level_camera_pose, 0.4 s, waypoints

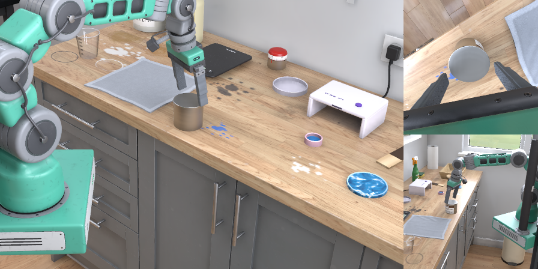R 6 770 1477, 17 98 11, -55 0 84, 96. Camera 1775, 2 52 85, 100 -4 0
R501693619517598511445500584096

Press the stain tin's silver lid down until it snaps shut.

R501692619518598511445500584064
